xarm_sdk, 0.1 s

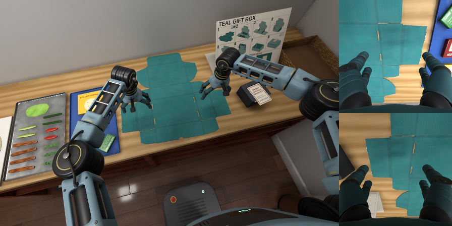R 581 -194 999, 0 0 -100, 5 100 0, 106, tips 19 -61 131, 19 61 131, -19 61 131, -19 -61 131. L 601 185 999, 0 0 -100, 6 100 0, 106, tips 19 61 131, 19 -61 131, -19 -61 131, -19 61 131. Base. Camera 215 104 1681, 41 -8 -91, -23 -97 -2
right.set_servo_cartesian([580.6, -194.4, 998.8, -180.0, -0.1, 177.0])
right.set_gripper_position(806)
right.move_thumb(18.6, -60.9, 131.2)
right.move_index(18.6, 61.2, 131.2)
right.move_middle(-18.6, 61.0, 131.2)
right.move_ring(-18.6, -61.0, 131.2)
left.set_servo_cartesian([601.4, 184.8, 999.1, -179.9, 0.0, 176.7])
left.set_gripper_position(805)
left.move_thumb(18.6, 61.0, 131.0)
left.move_index(18.6, -61.0, 131.0)
left.move_middle(-18.6, -61.0, 131.0)
left.move_ring(-18.6, 60.7, 131.0)
base.move(0.0, 0.0, 0.0)

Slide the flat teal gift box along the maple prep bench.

right.set_servo_cartesian([578.9, -194.6, 986.0, -179.9, -0.1, 177.0])
right.set_gripper_position(807)
right.move_thumb(18.6, -61.2, 131.1)
right.move_index(18.6, 61.6, 131.4)
right.move_middle(-18.6, 60.6, 131.4)
right.move_ring(-18.6, -60.6, 131.4)
left.set_servo_cartesian([599.7, 185.6, 985.9, -179.9, 0.0, 176.7])
left.set_gripper_position(806)
left.move_index(18.6, -61.4, 130.9)
left.move_middle(-18.6, -61.4, 130.9)
left.move_ring(-18.6, 61.4, 130.9)
